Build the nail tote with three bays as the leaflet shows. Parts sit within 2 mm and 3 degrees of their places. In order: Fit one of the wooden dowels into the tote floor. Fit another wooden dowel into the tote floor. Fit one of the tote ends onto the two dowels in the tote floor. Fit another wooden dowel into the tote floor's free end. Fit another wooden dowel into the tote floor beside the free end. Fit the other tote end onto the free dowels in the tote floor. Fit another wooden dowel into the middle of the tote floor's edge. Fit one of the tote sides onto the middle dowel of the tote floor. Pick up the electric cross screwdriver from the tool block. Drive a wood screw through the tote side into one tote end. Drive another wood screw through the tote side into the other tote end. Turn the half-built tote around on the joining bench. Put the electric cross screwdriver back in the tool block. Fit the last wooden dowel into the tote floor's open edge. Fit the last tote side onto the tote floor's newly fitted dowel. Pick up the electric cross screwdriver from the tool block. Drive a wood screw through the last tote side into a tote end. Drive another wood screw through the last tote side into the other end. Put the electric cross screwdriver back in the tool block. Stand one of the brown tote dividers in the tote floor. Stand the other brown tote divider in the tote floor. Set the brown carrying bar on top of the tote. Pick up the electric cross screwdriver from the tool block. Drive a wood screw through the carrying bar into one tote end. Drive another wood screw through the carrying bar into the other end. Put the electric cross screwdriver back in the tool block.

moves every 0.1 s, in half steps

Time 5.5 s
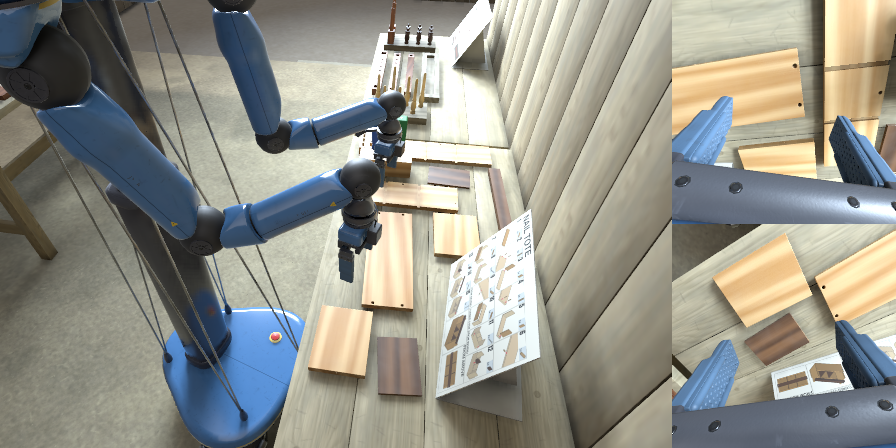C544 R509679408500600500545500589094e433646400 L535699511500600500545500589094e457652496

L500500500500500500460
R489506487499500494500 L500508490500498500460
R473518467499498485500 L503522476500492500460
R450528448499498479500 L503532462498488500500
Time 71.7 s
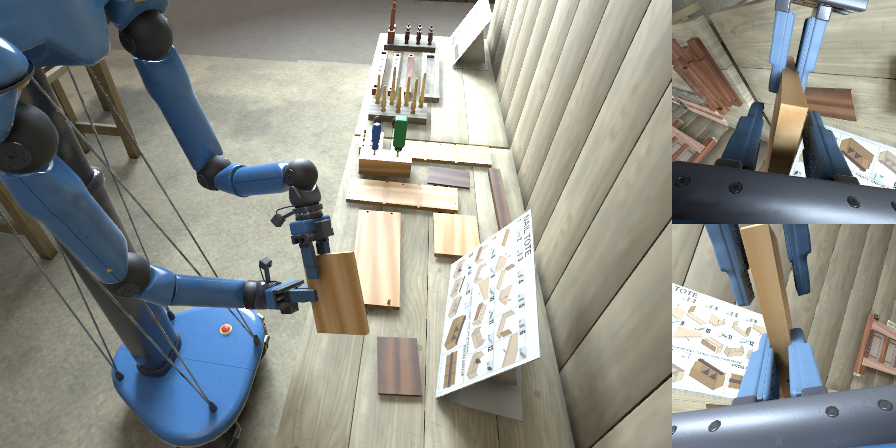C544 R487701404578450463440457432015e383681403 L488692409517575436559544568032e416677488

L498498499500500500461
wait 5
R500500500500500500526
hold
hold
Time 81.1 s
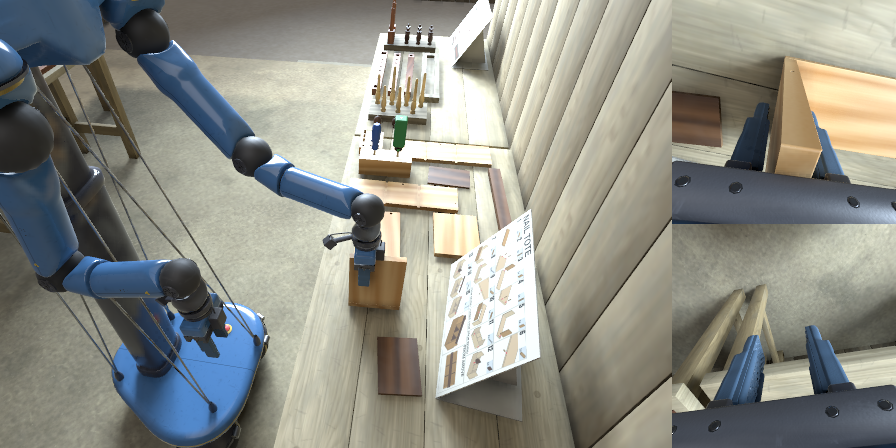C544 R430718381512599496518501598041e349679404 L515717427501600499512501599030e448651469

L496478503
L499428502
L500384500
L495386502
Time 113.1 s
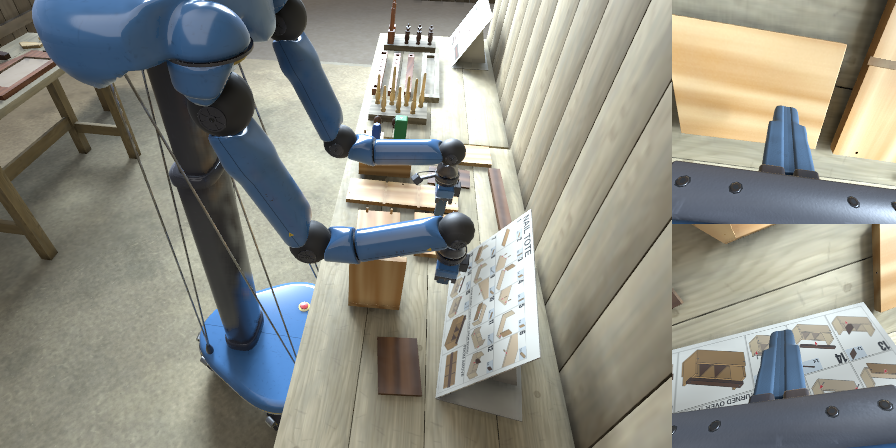C544 R566717427506598521526478594000e485674421 L579730502500600500518500598000e501674521

R539534609495494513500 L505500528
R526542609491490508500 L504504534
R512548608485488503500 L503506543500498500500
R504550603479488500500 L506508550500496500500
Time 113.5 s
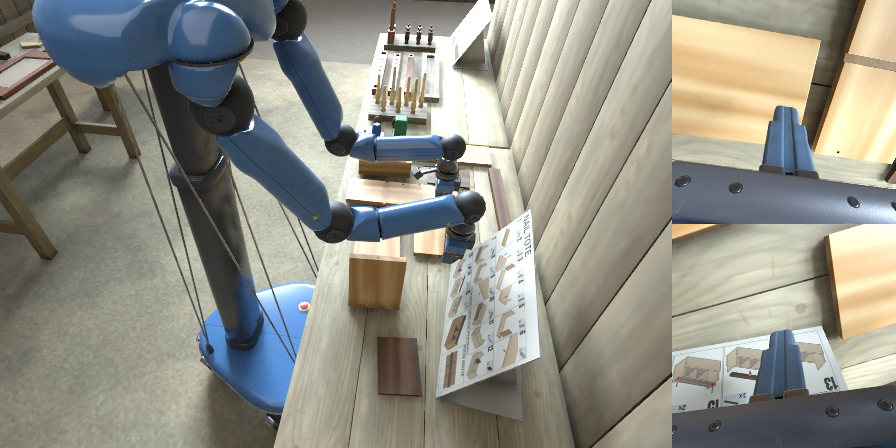C544 R573725451497599514522487597000e496668431 L580731509499600500518500598000e501675524

R499542587478488494500 L506510550501496498500
R498530565482490492500 L505510544499496497500
R496516535490494494500 L501506526
R499506511 L501500507500498500500
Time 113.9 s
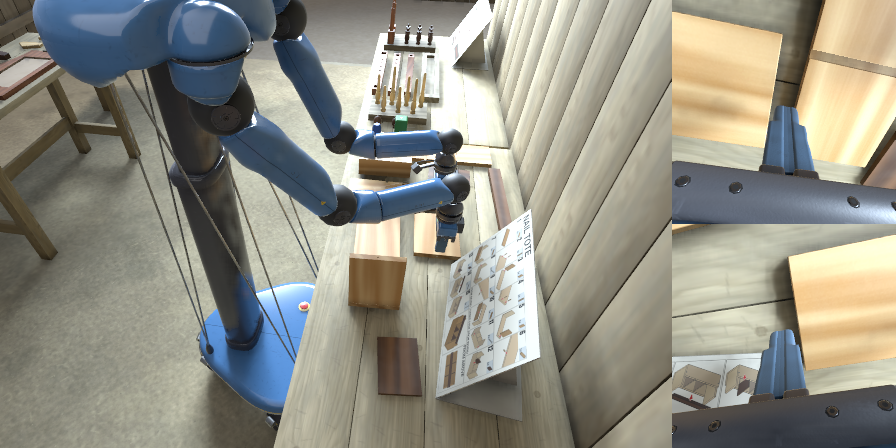C544 R573732465500600500514500599000e497665440 L581733518500600499515501599000e501675527

hold
hold
hold
L499500502
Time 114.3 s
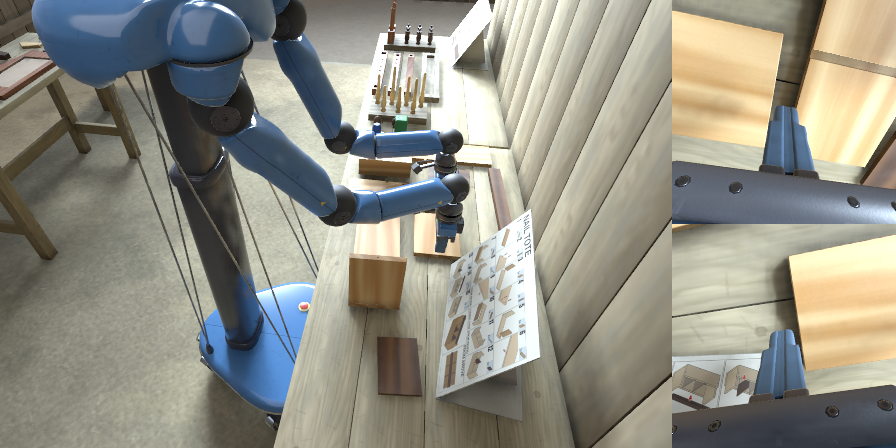C544 R573732465501600500514500599000e497665440 L581732518500600500515500599000e501675526

hold
hold
hold
R498522499499502502500 L498522499
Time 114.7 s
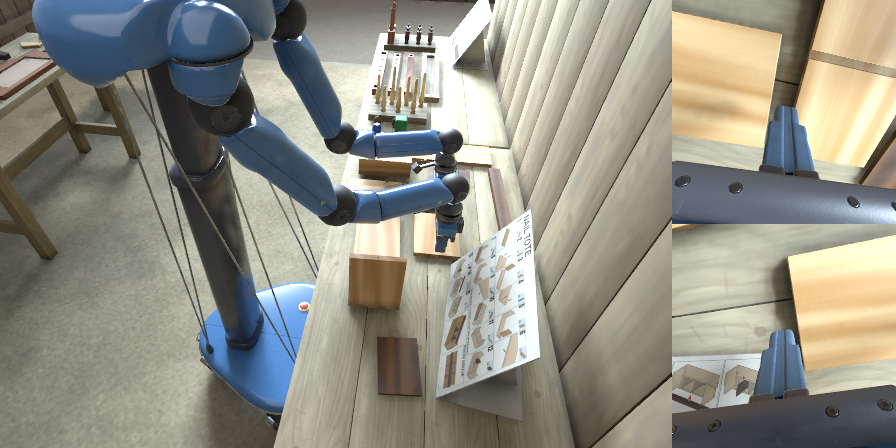C544 R573732465501600500514500599000e497665440 L581732518500600500515500599000e501675526

R499544502 L498544499502500501500
R499548502 L500548500
R500544500 L502542501
R500534500 L500532500
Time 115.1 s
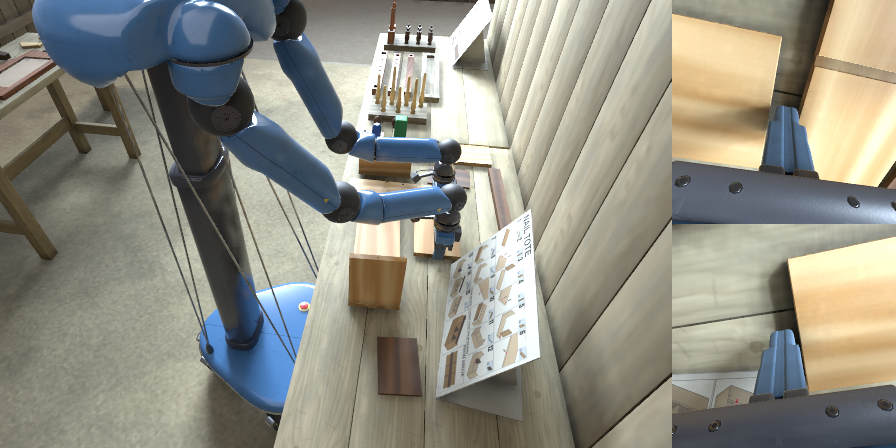C544 R573742465500600500515500599000e500663441 L581742518500600500515500599000e502674526

R500520500 L500520500
R500508500 L500510500
R499504502 L499502497
R503500515 L497500485
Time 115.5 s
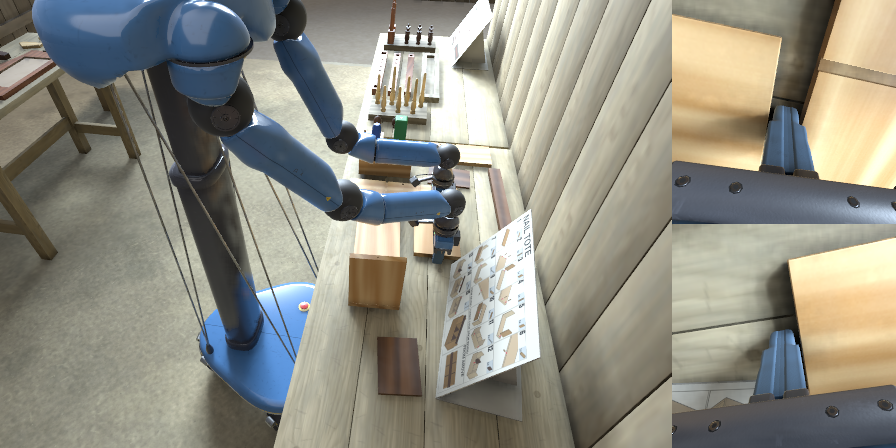C544 R573745465500600500515500599000e501662442 L581745518500600500515500599000e503674526

R503500527 L496500475
R502498522 L496500482
hold
hold
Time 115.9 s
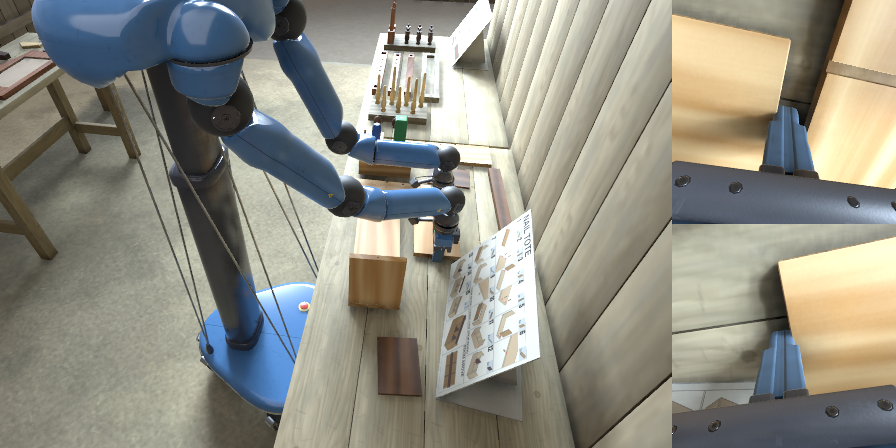C544 R573745467499600498515503599000e502661443 L581745517500600503514497599000e502674525

L498498483
R503490520 L498490483
R503480520 L498480483
R505464519 L498466483
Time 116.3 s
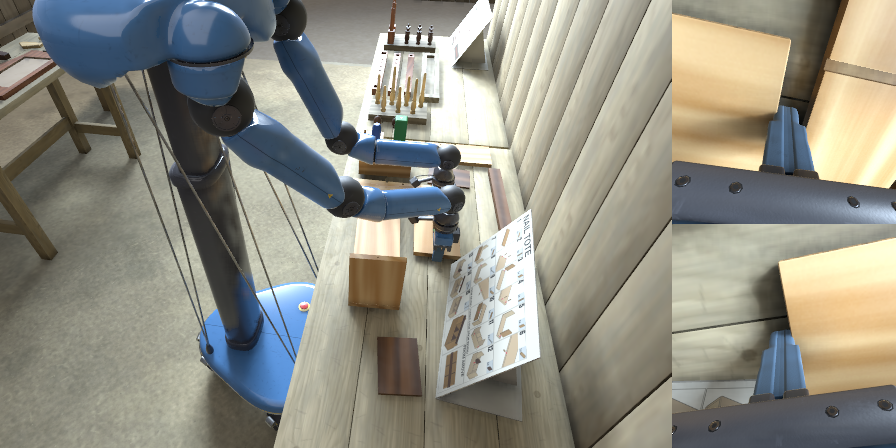C544 R573744467499600497515503599000e502662443 L581743517500600503514497599000e502674525

R504450518 L495456484
R503444520 L496450482
R503448520 L496452482
R504464518 L496470482
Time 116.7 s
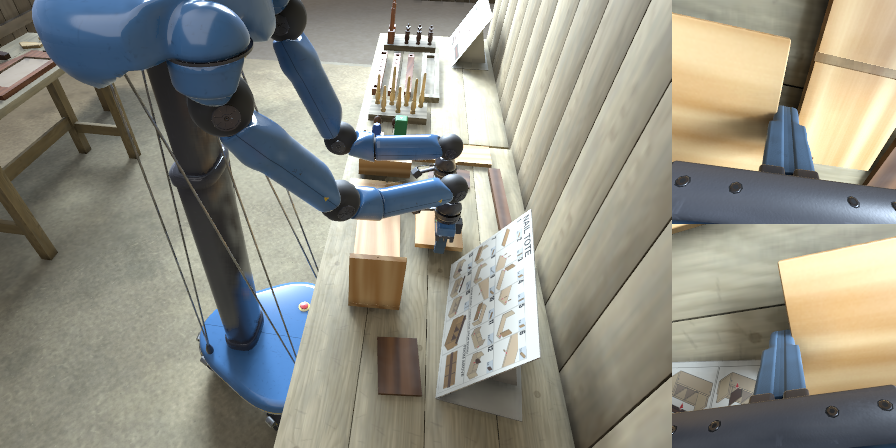C544 R573734467499600497516503599000e499663442 L581734517500600503514497599000e501675525

L498488483
L498498483
hold
hold
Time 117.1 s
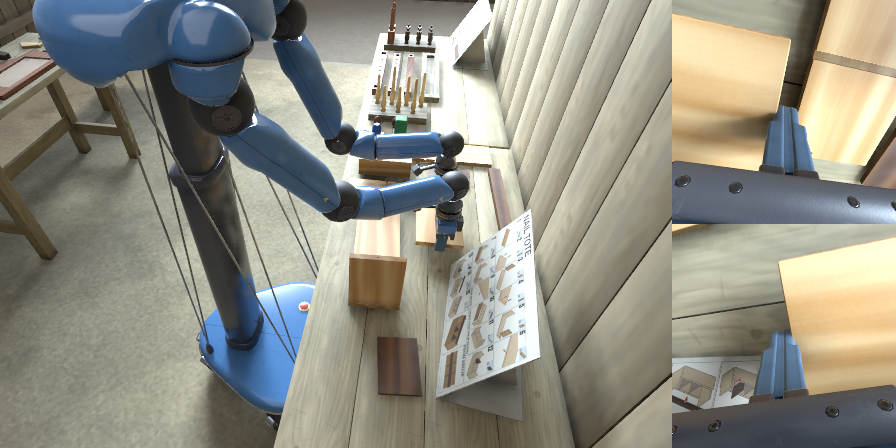C544 R573733467499600497515503599000e499664442 L581732517500600503514497599000e501675525

hold
B494497500
B485493500
B474489500
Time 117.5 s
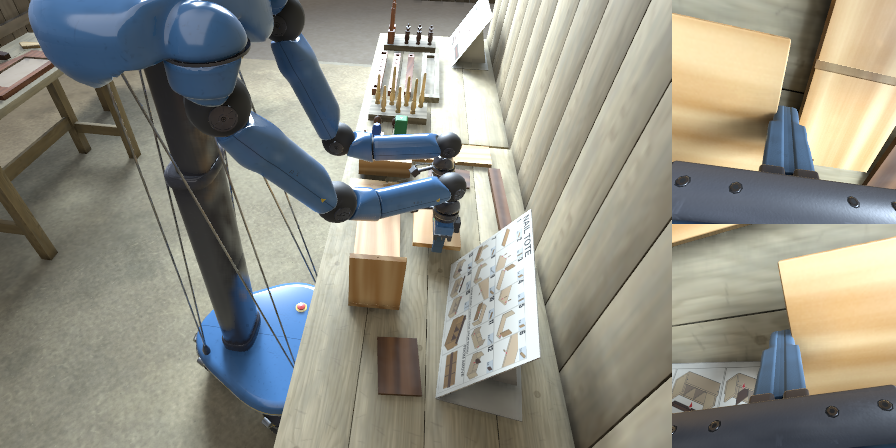C544 R570734466498600497515503599000e496664441 L577733516499600503514497599000e498675525

B466485500
B457481500
B451478500
B445476500
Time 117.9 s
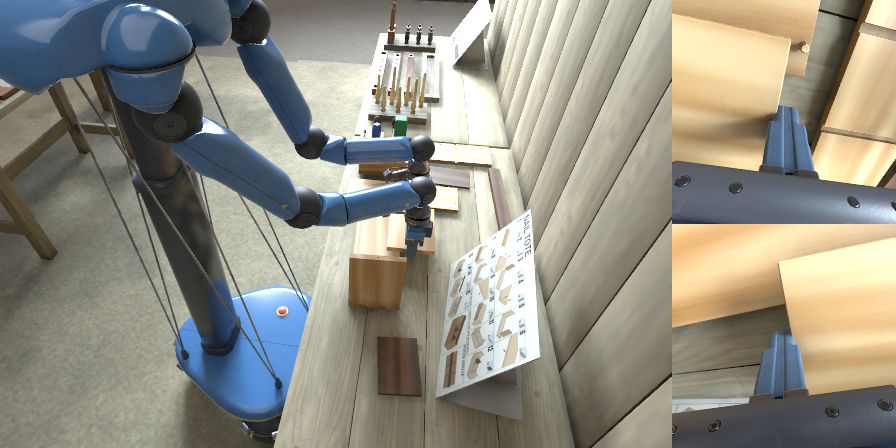C544 R548733461499600497515503599000e477664437 L556732511500600503514497599000e479675520

B442475500
B441474501
B441474501
B441474500
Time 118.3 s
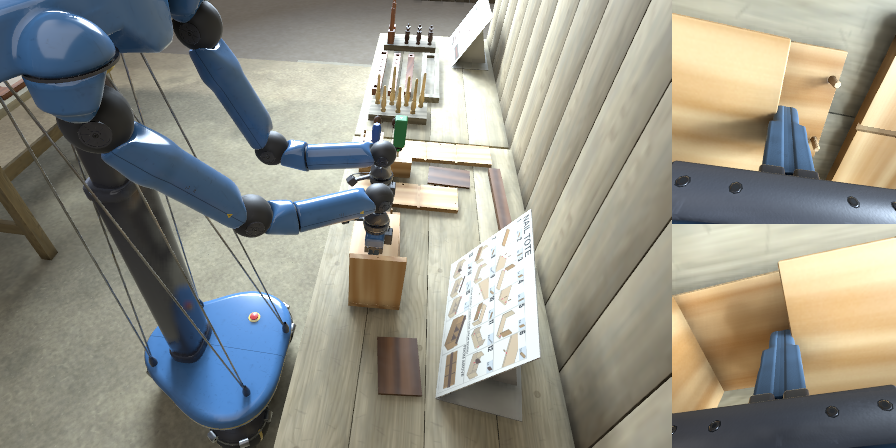C544 R520733454499600497515503599000e449664430 L527732504500600503514497599000e452675513

B444476500
B449478500
B454480500
R507496520 B461483500
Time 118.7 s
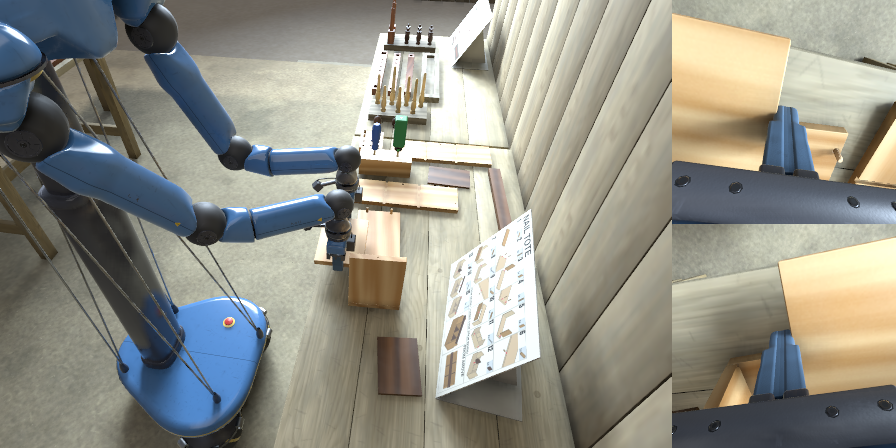C544 R496733449499600497515503599000e425664424 L504732498500600503514497599000e427675508

B470487500
B480491500
B490495500
hold
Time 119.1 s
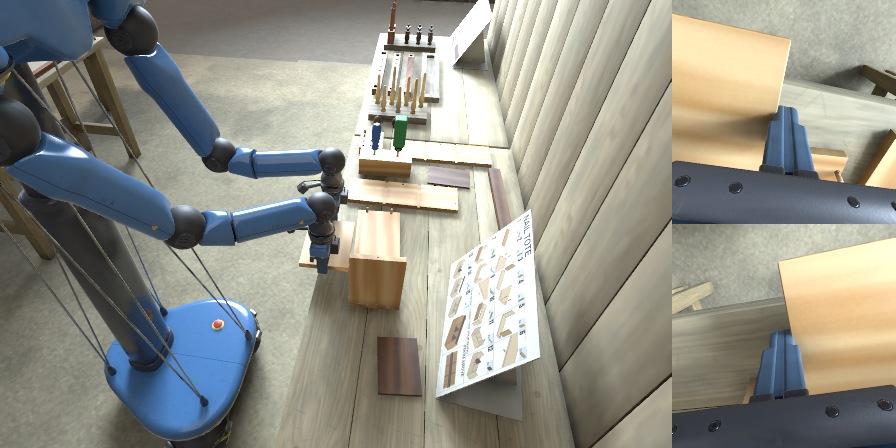C544 R488733446499600497515503599000e414664422 L495732496500600503514497599000e417675505

hold
hold
hold
hold
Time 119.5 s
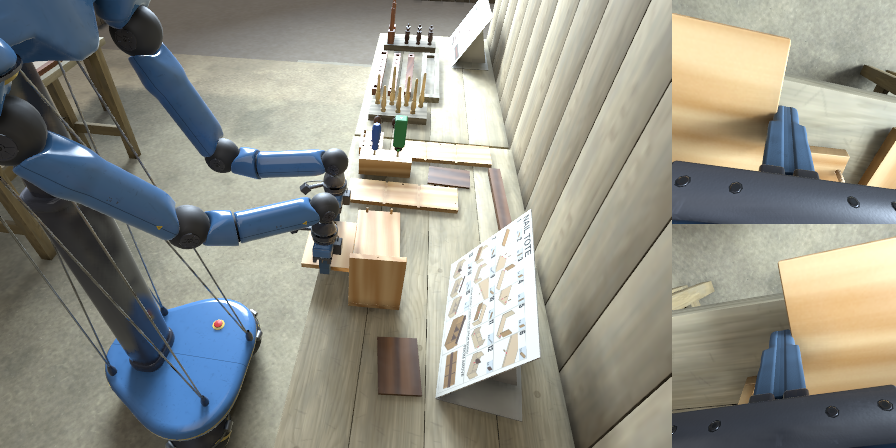C544 R489733447499600497515503599000e415664422 L497733497500600503514497599000e417675505

hold
hold
hold
hold
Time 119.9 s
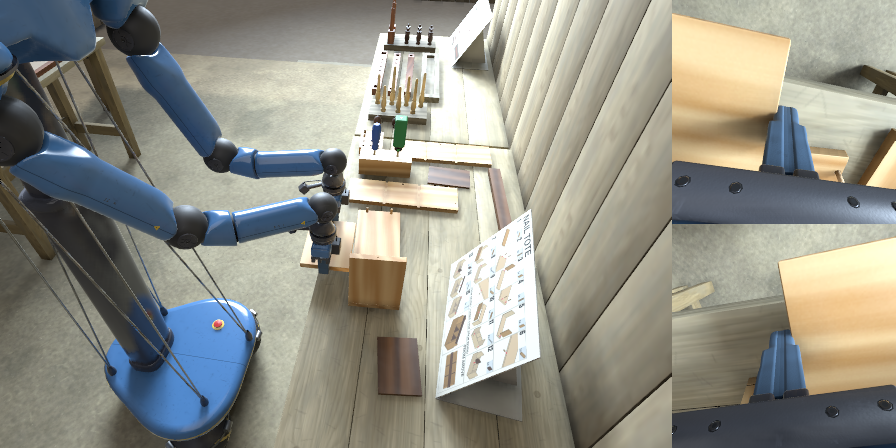C544 R489733447499600497515503599000e415664422 L496732496500600503514497599000e417675505

hold
hold
R499492490505498498500 L491496456
R496492463505496498500 L486498428494498499500
